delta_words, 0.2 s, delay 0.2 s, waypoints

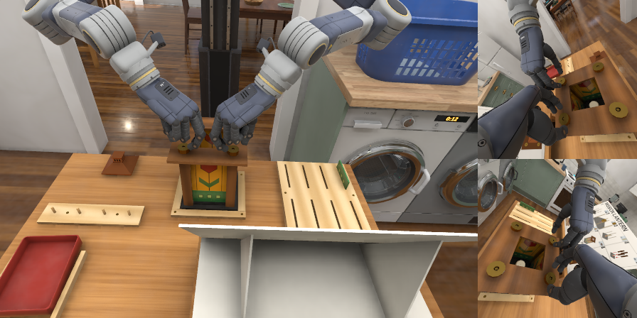R -101 370 470, 0 100 0, 94 0 -34, 32, tips 15 23 124, 24 71 125, 7 70 125, -10 40 66, -22 39 60. L 11 370 470, 0 100 0, 94 0 35, 32, tips 15 -23 124, 24 -70 125, 6 -70 125, -10 -40 67, -21 -39 59. Base. Camera 577, 4 67 74, 100 -6 0

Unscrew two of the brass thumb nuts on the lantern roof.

R right 1 down 19 tipaway 0 close 1t500501500i500499500m500499500r500501500l500500499 L down 19 tipaway 0t500499500i500500499r500500500l501500501 B501501500
